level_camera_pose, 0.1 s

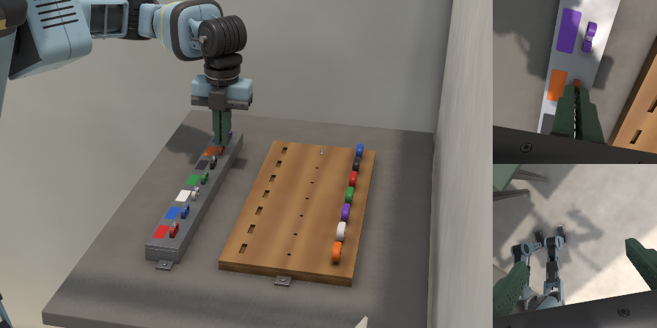R -592 388 813, 0 100 0, -72 0 -70, 110. L -40 661 1468, 0 100 0, 98 0 -20, 4. Base. Camera 720, 1 44 90, 100 -1 0
R352597453500600500428500430110 L490665617500600500598500480004 B500500500

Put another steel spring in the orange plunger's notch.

L490665617500600500598500480018
